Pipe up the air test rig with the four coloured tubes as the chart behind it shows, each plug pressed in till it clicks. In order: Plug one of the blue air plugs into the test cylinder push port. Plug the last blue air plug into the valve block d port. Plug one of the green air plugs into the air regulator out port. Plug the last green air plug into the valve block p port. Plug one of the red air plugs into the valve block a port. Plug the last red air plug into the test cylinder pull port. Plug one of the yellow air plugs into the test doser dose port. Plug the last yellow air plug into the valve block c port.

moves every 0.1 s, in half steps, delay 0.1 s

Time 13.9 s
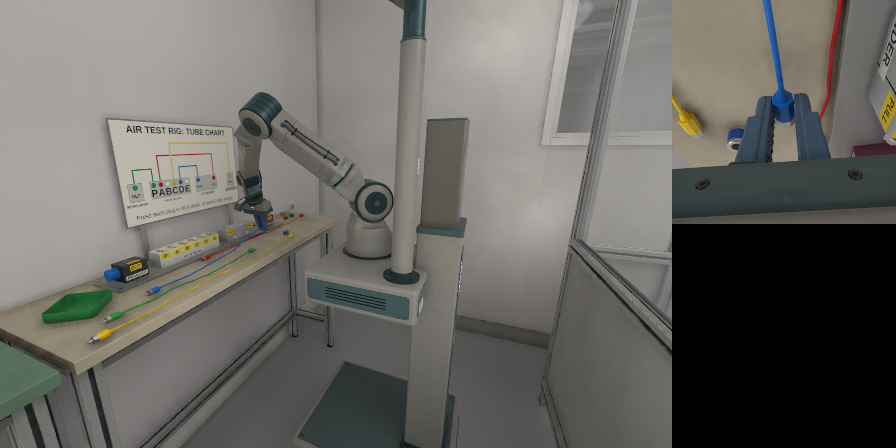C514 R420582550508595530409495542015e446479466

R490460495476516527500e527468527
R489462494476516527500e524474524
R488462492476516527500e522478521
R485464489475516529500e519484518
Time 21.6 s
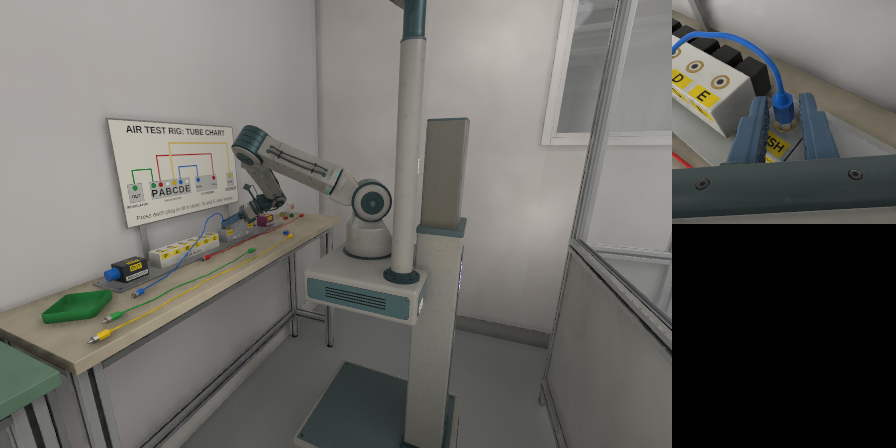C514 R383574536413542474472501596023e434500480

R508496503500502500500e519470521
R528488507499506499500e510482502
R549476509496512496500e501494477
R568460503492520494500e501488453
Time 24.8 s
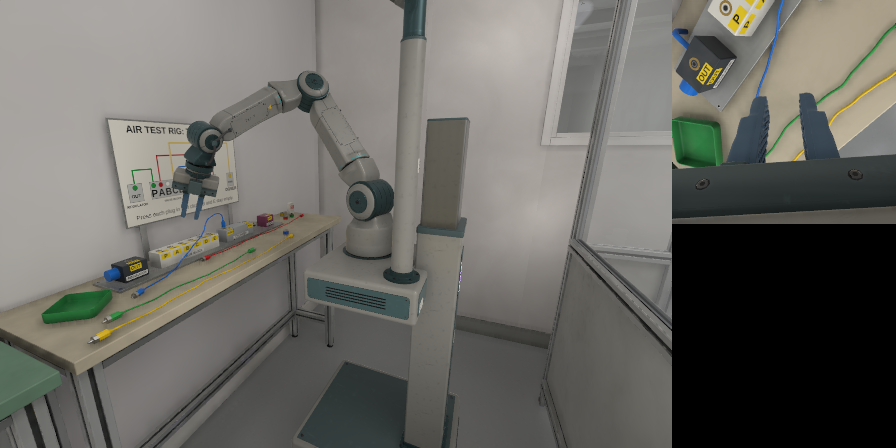C514 R389550458468594508590528533023e474462502

R461556446467516482500e418582529
R461556449468516480500e421590529
R458558449468514480500
R458558446468514483500
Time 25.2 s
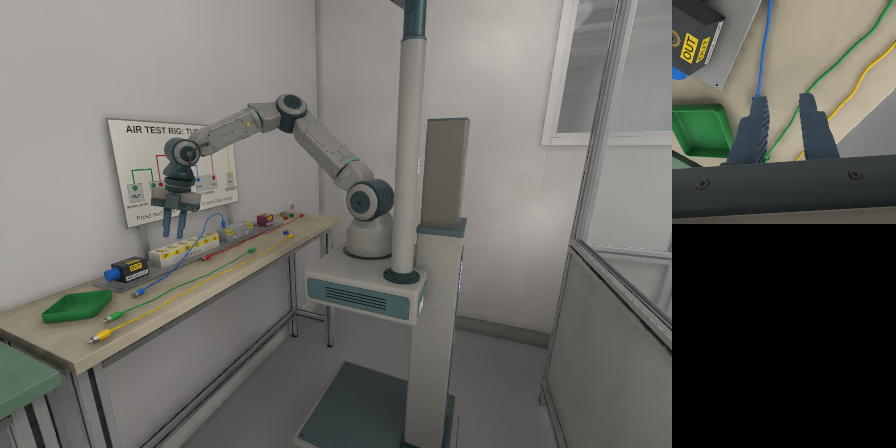C514 R381562447481598489596520517023e457477507

R460556444468514483500
R461554449470514482500
R463552450470514482500
R468546459474512486500
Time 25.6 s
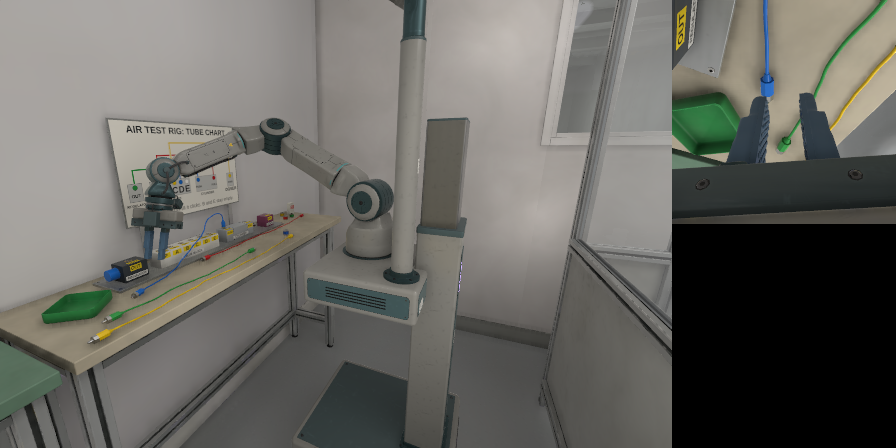C514 R373573436493595470599509505023e444494507

R476536468479510489500
R485522478488506492500
hold
hold
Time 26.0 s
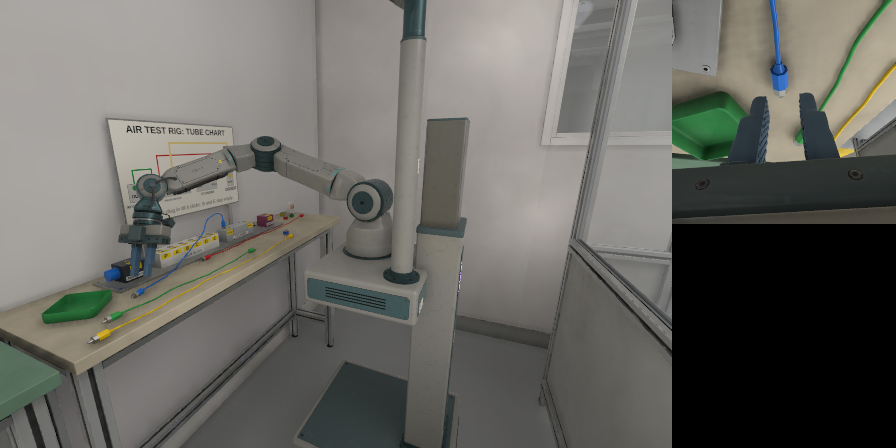C514 R368581429499590457600500497023e438507505

R500498500
hold
R499502499
R498514491499504501500
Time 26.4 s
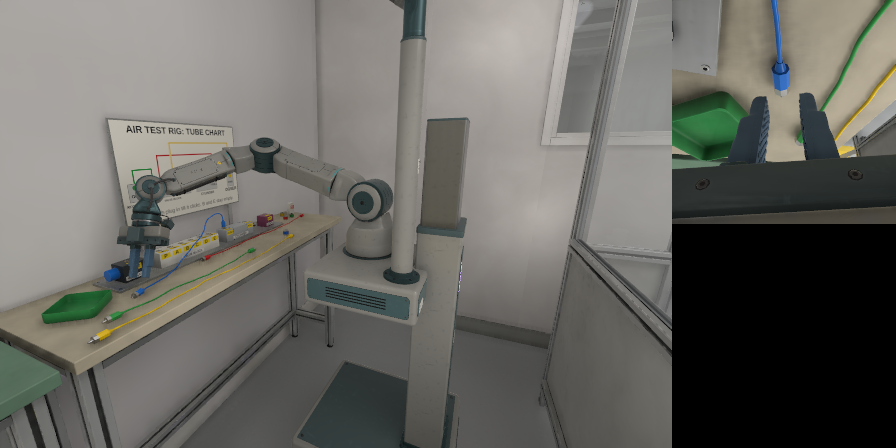C514 R368581428499590456600500497023e437507505

R495530483499506501500
R497540481499506501500
R499540487
R500532494
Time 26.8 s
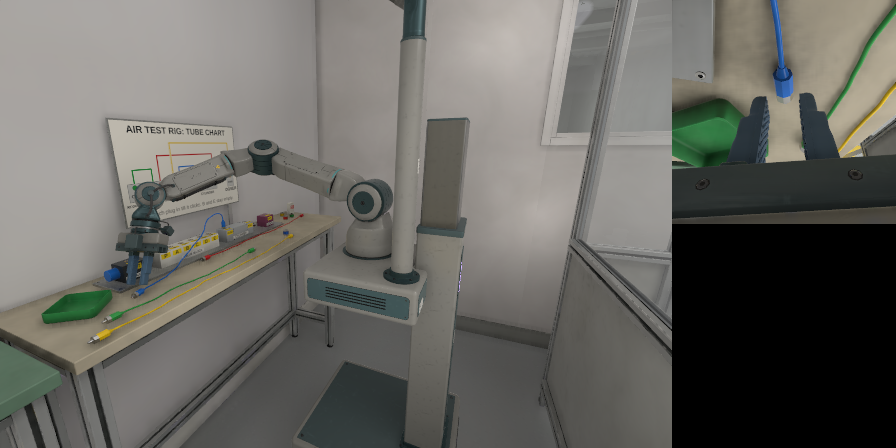C514 R367586426497590456600500494023e436509504

R499526499
R500514500
hold
hold
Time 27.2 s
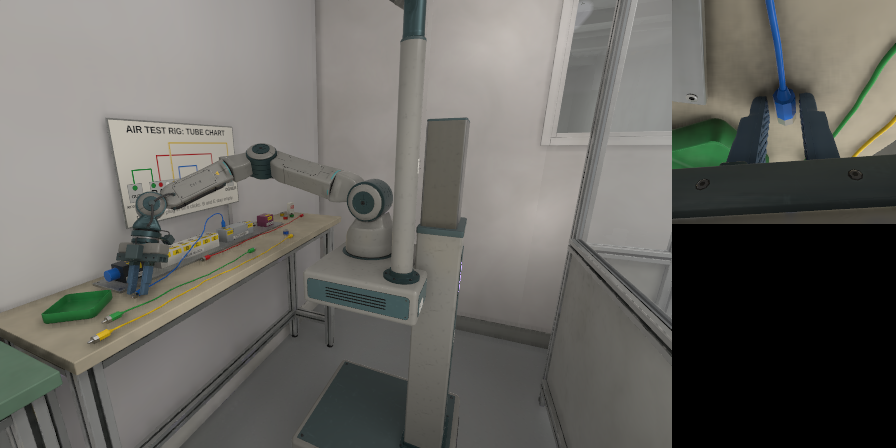C514 R367592425497590456600500493023e435512503

R500500500500500500477
hold
hold
hold
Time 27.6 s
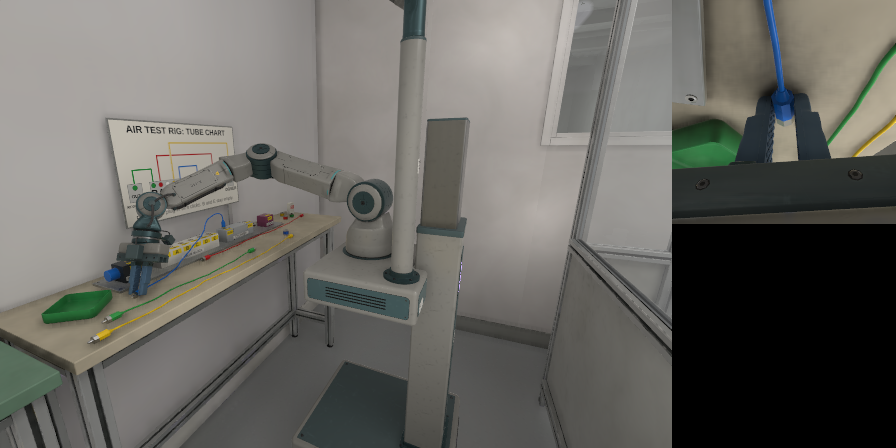C514 R367592425497590456600500493015e435512503

R500498500
R500482506
R501462510504498502500
R502444517511492506500
R502434520519486512500
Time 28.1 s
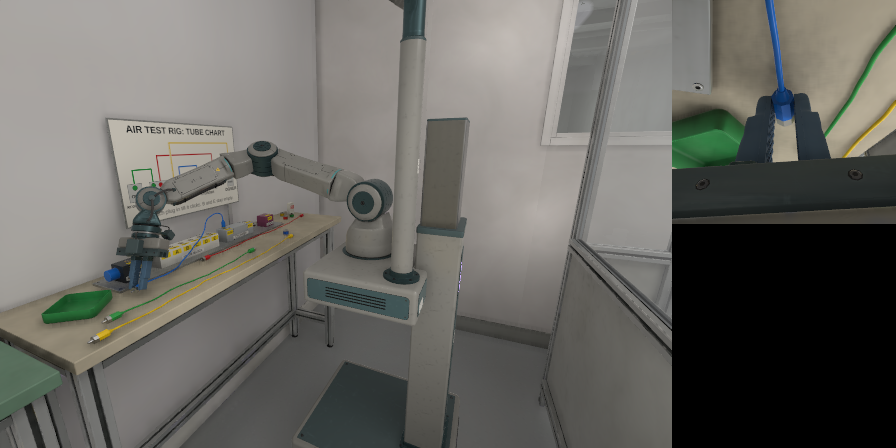C514 R367588426496590456600501493015e436510504

R502432523526482517500
R502432526530480518500
R504436531530480518500
R508440539530480518500
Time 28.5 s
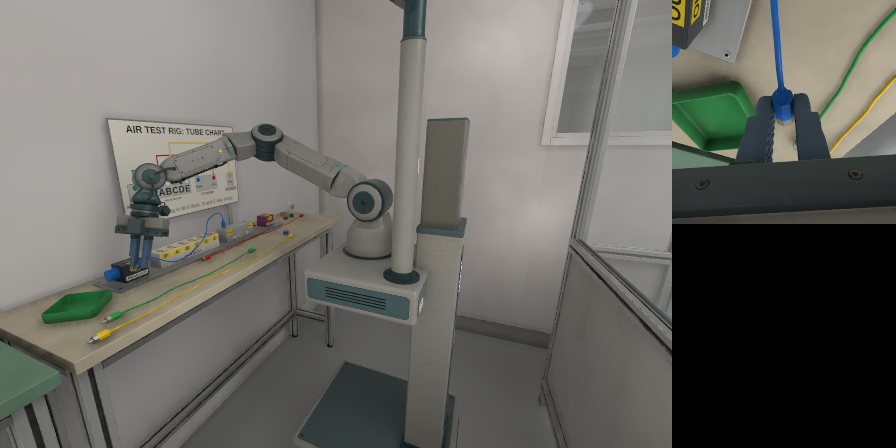C514 R367574431490596473599513508015e440497500

R514448547530480518500e535444500
R516456553529480517500
R517466560529480517500
R518474564530480518500
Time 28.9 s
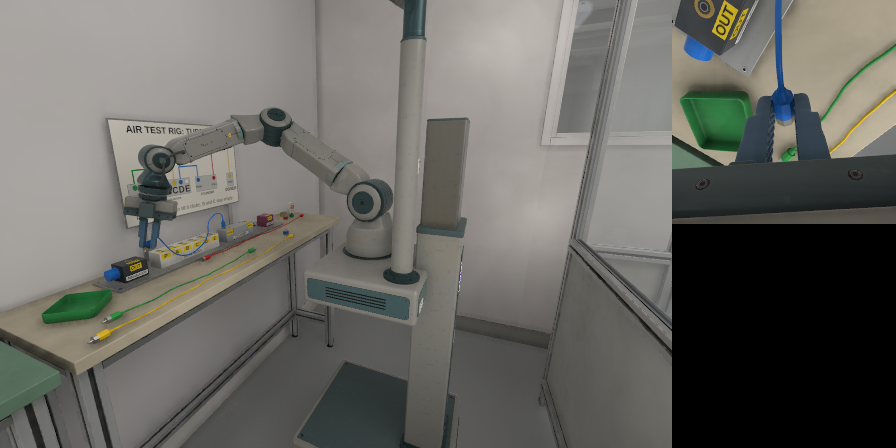C514 R370564441480597490594522525015e447485500

R520482566530480518500
R521488567529480517500
R524492568529480517500
R524492568530480518500
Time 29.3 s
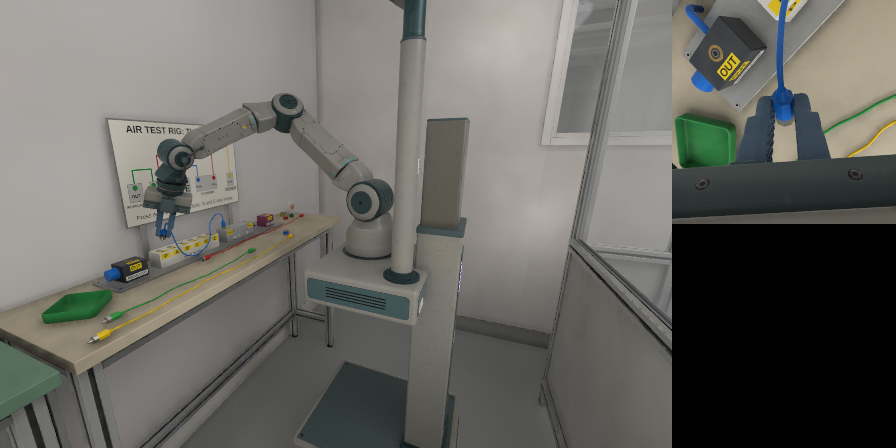C514 R374561454467594506586527543015e457475501

R523492566530480518500
R521492567529480517500e547462501
R520492569529480517500e547466501
R520492569530480518500
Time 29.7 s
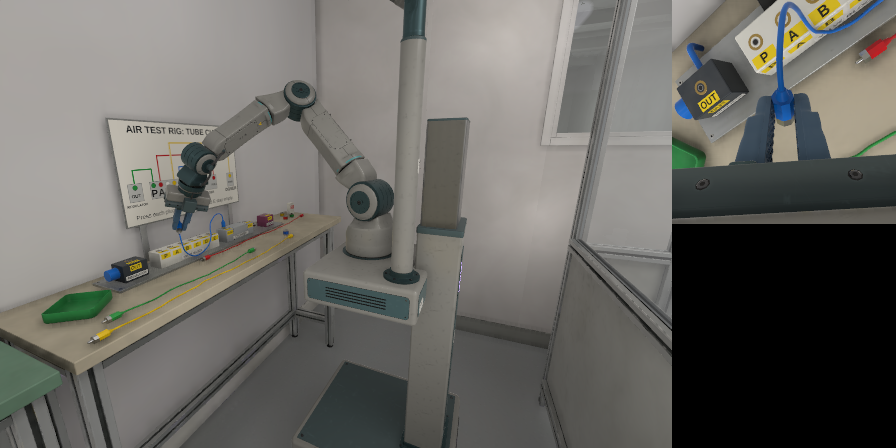C514 R378559466455588518577527558015e467466501

R517494569530480518500
R513494570530480518500
R508496571529480517500
R505498571529480517500
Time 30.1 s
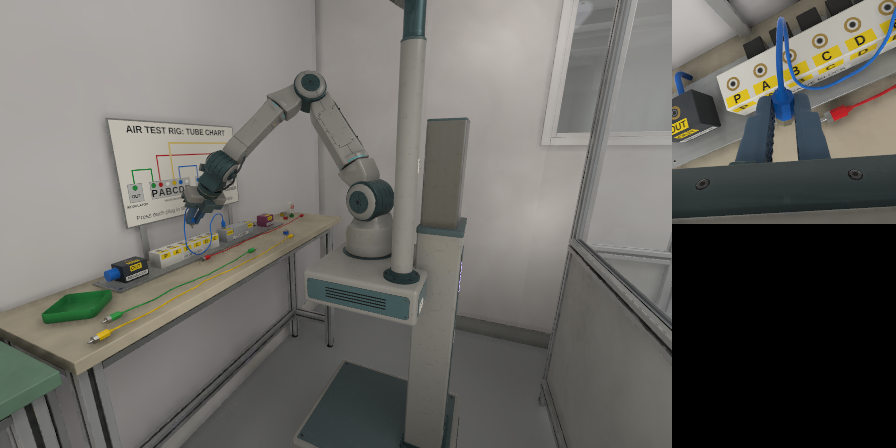C514 R381558480441576528564522574015e476460500

R500498571530480518500e514502528
R491502570530478518500
R479506566530478518500
R468510559529480520500
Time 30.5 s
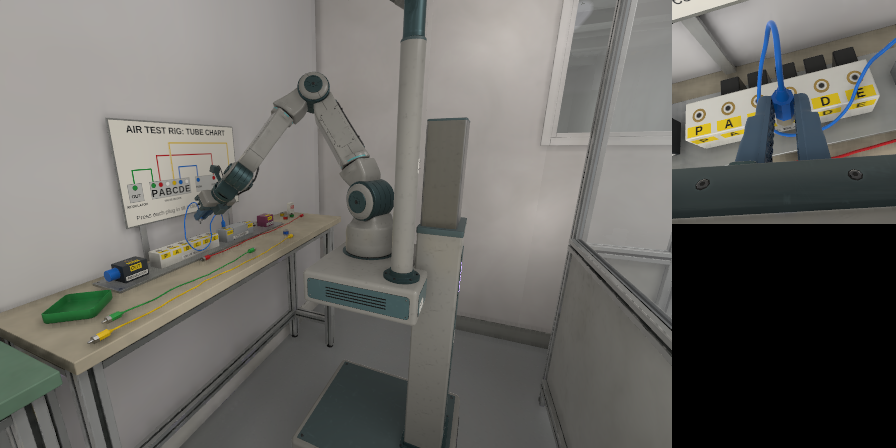C514 R380558496427560533548511587015e479460505

R461520555526482517500
R460530551522484515500
R469540537514490509500
R481540520
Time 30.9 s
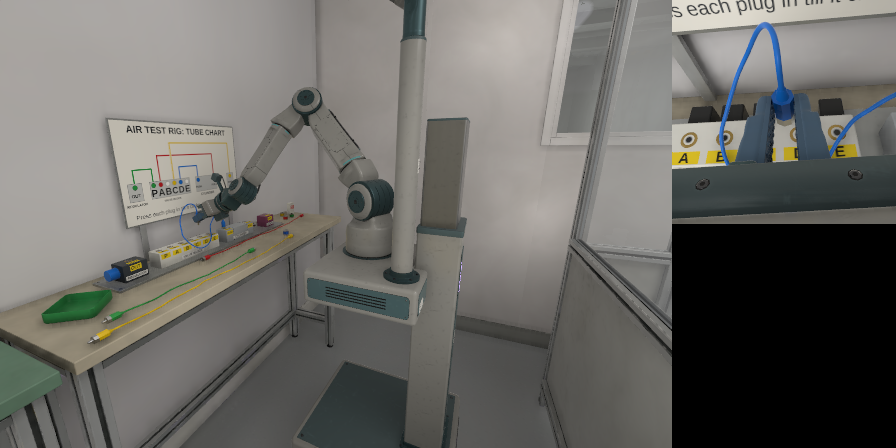C514 R373562506418547532537502593015e474469515

R490528507
hold
hold
hold
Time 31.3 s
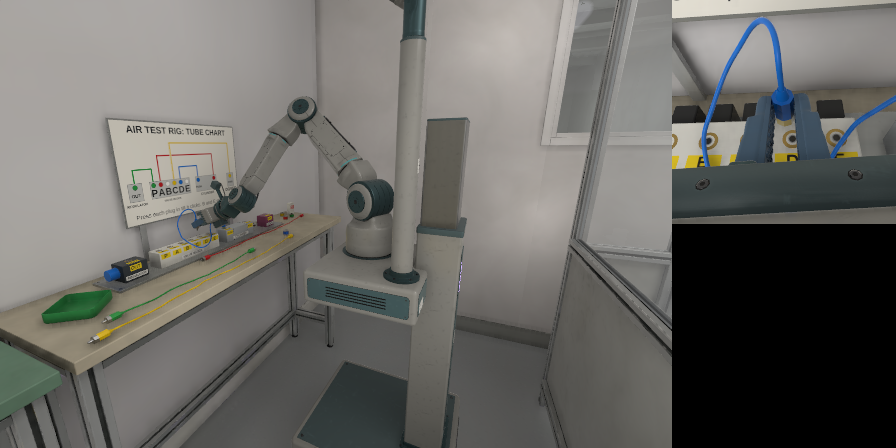C514 R370568509416544532536500593015e469475520

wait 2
R501504501
R504508502
R506512503
R504510502
R504510502
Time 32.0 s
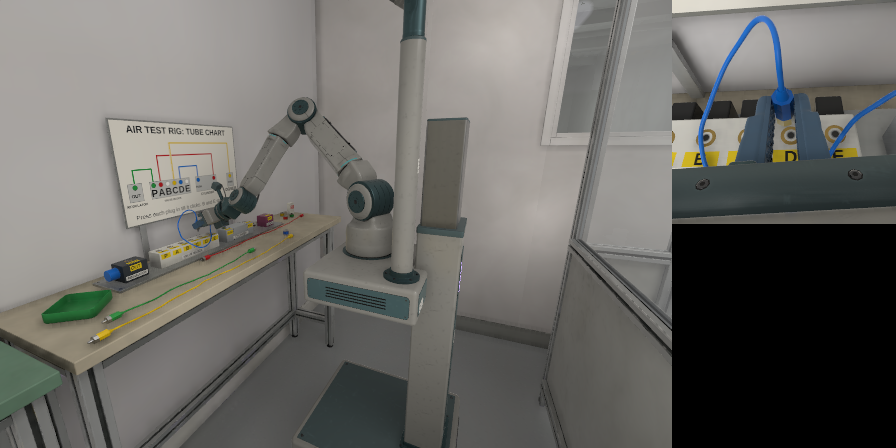C514 R371569509416544532536500593015e469476520

R504512502
R506512500
R504512502
R499510501
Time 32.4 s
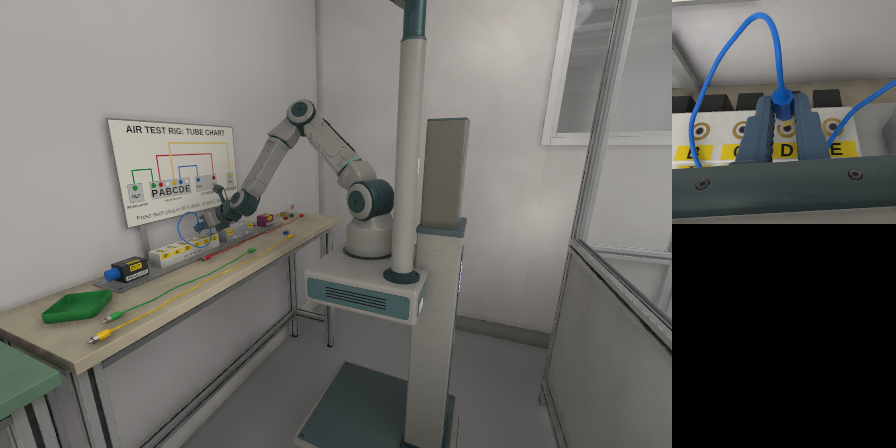C514 R372571509416544532536500593015e468477522

R494510503
R493510501
R496512501
R500512500
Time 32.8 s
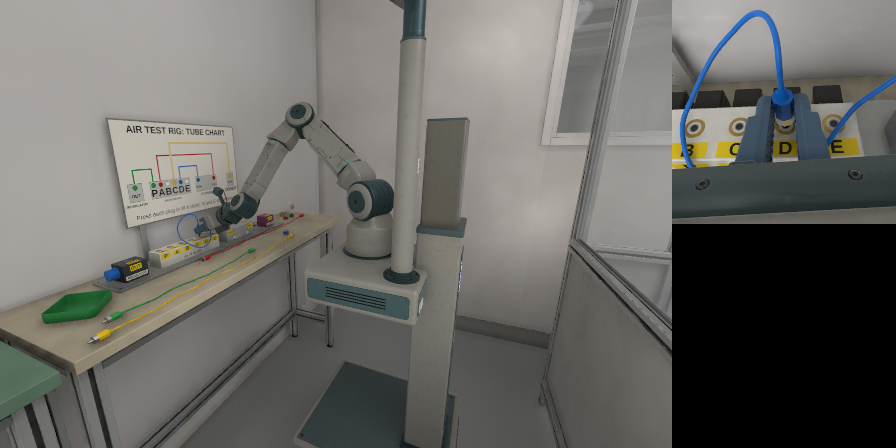C514 R371573509416544532536500593015e467479523

R499516501
R500516500
R499518501
R499522501
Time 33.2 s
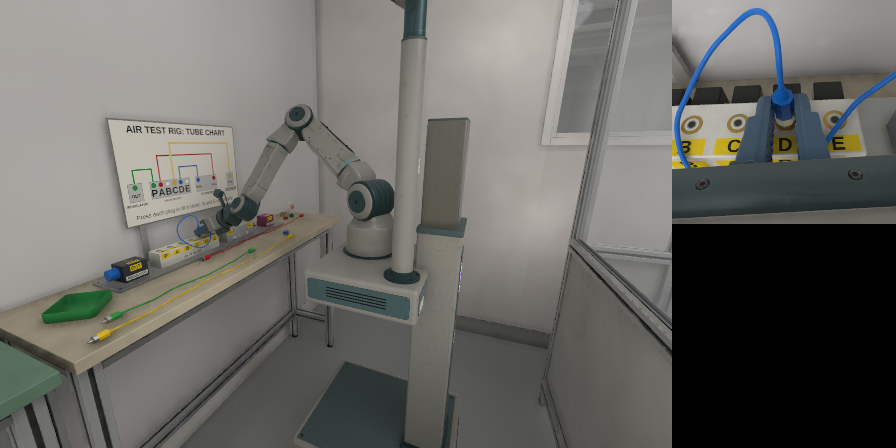C514 R371575509416543532536500593015e466481523

R499526501
R499528501
R499502501500500500500
R499502501497500497500
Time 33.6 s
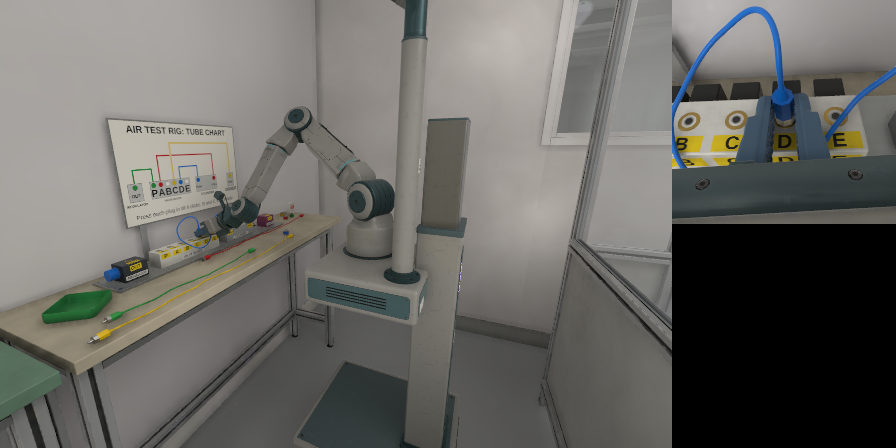C514 R371576509415542533536500593015e465483524

hold
hold
hold
hold
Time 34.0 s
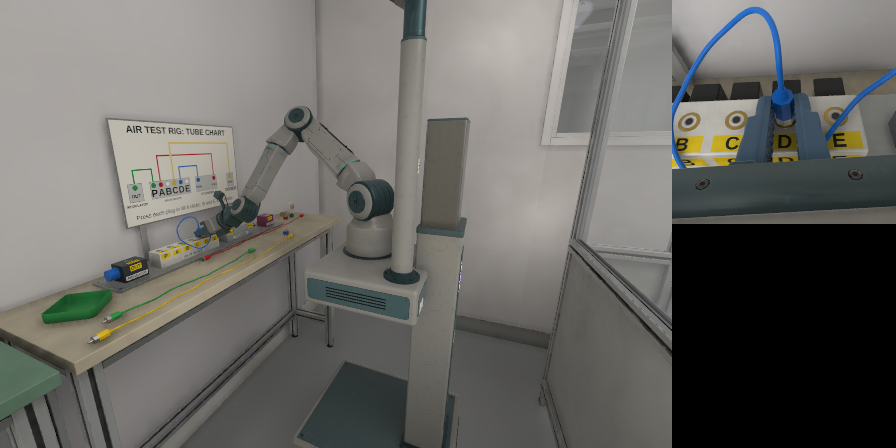C514 R371576509416544532536501593015e466482524

R499500501500500497500
R499496501
hold
hold
R500496500500500503510
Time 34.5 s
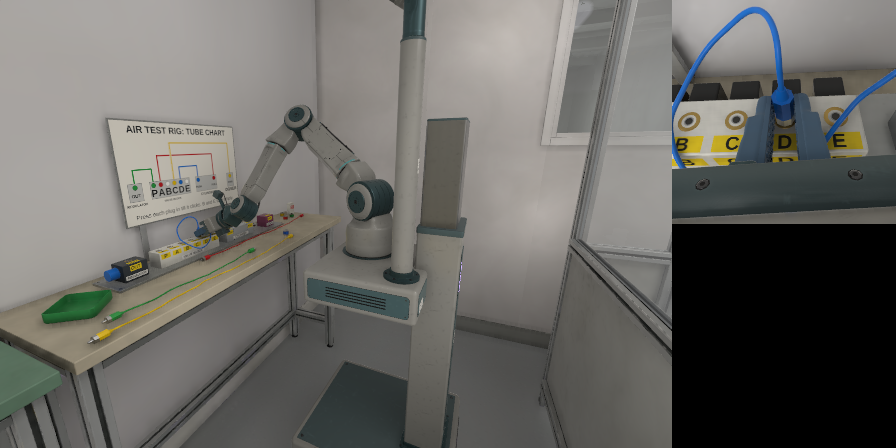C514 R371576509417545532536500593015e466481523

R500496500501500501508
hold
hold
R504498499
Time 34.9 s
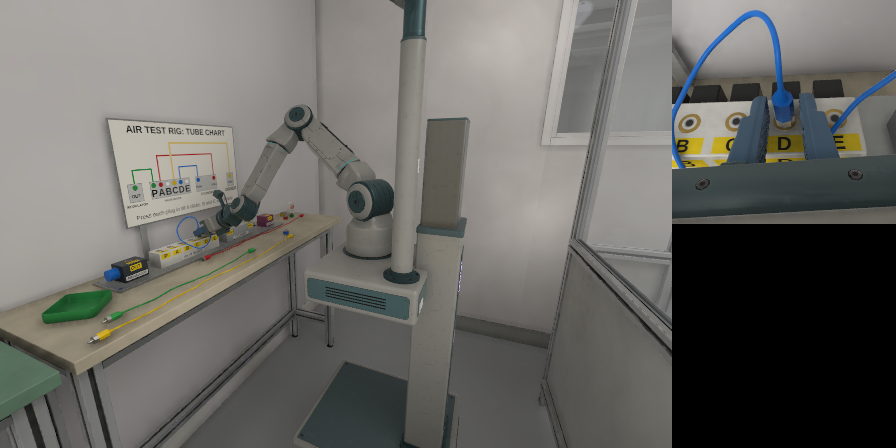C514 R371575509416544532536500593023e466481523

R520490492
R539480483497500500500
R552472471489506494500
R555468466482512486500
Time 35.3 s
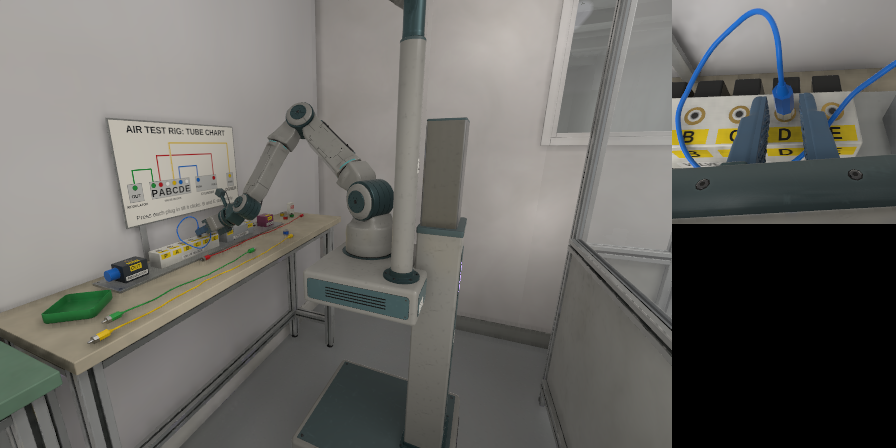C514 R375573508416545532536500593023e468478523

R543468455475516482500
R530472450473518479500
R515478445470518479500
R505480441470518479500
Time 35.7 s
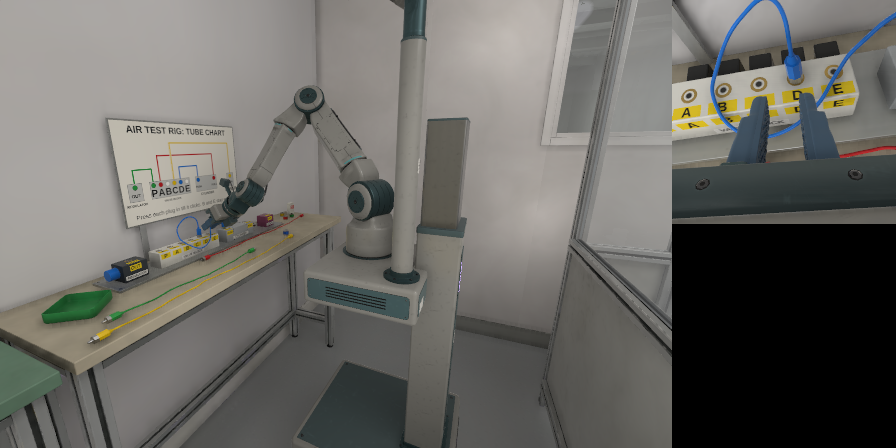C514 R383568501424556532544509590023e476466513

R498482439468518480500
R493482436467518482500
R493484436468520483500
R494484435468520483500e490502493
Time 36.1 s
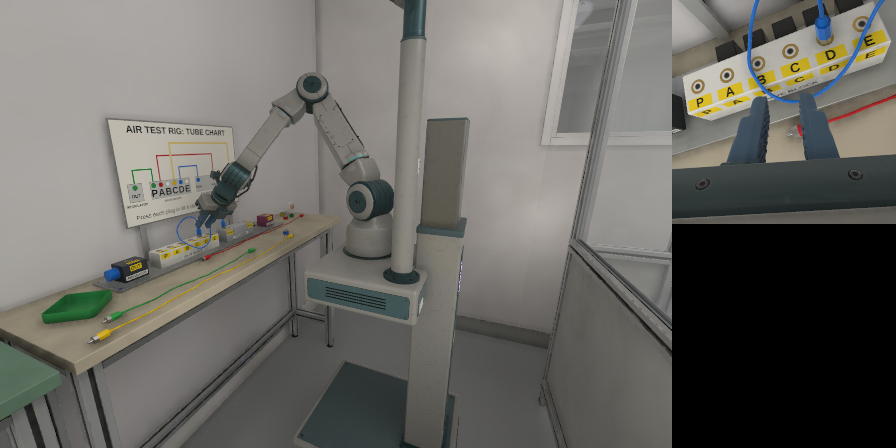C514 R384563488438574526558521579023e478460503

R494486435468520483500
R493488433468520483500
R493492430467520484500
R493494428467520484500
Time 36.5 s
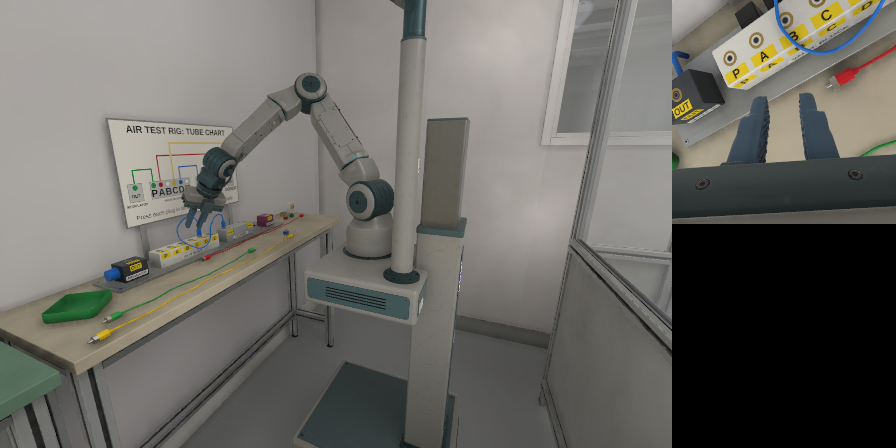C514 R383560474450585516571529564023e475461503

R493498430468520486500
R489502429468522486500
R489506426469522487500
R489510426469524487500e459534502
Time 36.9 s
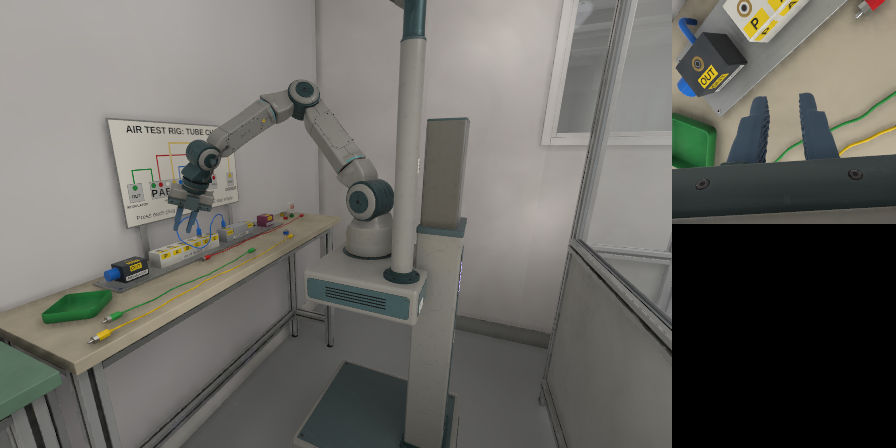C514 R382560459461592503582533546023e469466504

R488514424469524487500
R486516423469524487500
R488520424471526489500
R489522423471526489500
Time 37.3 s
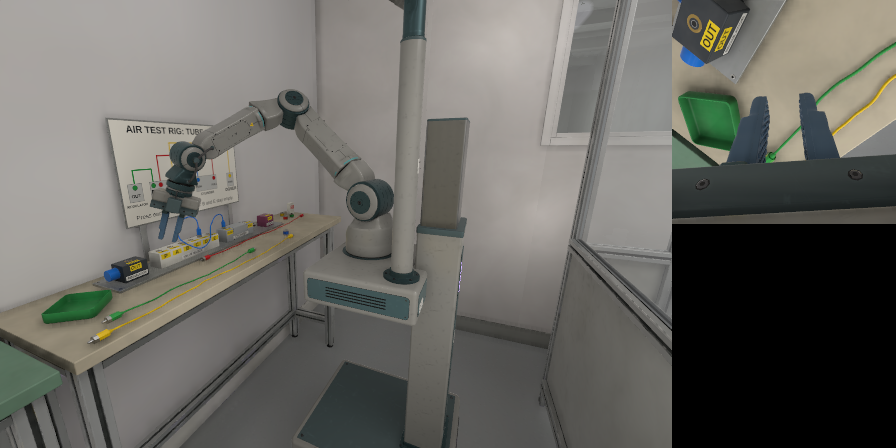C514 R379562444469595489591532524023e460473503

R486526423472526487500
R485530422474528486500
R486532423477528486500
R486532423477528486500
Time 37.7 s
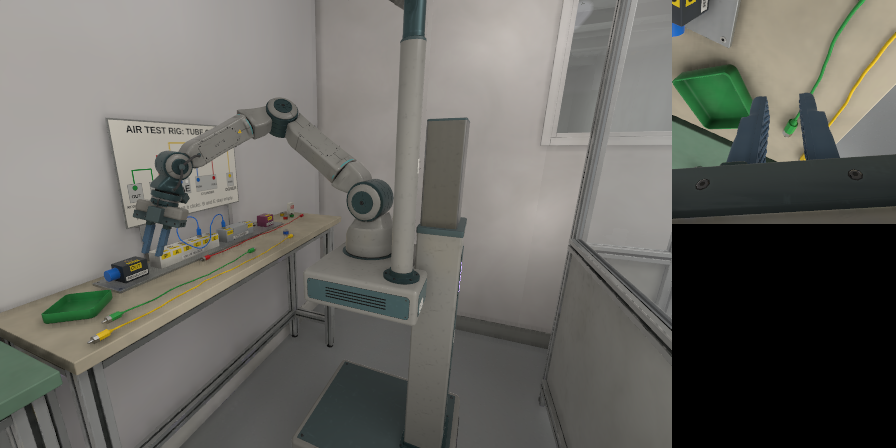C514 R377566431474594477596527503023e452479499

R483536423477528486500
R485538422477530483500
R485538424479528484500
R486534431482526484500
